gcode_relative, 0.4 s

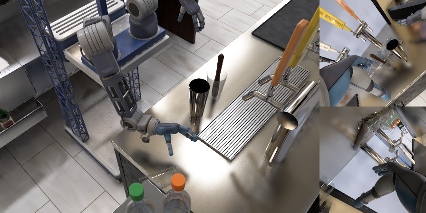R 816 -272 118, 95 -27 -14, 28 95 14, 81, tips 12 -11 103, 18 89 104, 3 90 105, -11 90 102. L 532 82 316, 0 0 -100, -100 0 0, 81, tips 13 10 103, 18 -89 104, 3 -89 105, -11 -90 102. Camera 1178 -746 1059, -45 45 -77, 72 69 -2

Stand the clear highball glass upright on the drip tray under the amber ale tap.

T1 G91 G1 X0.8 Y-9.9 Z7.0 A10.5 B8.0 C-8.5 S80.6
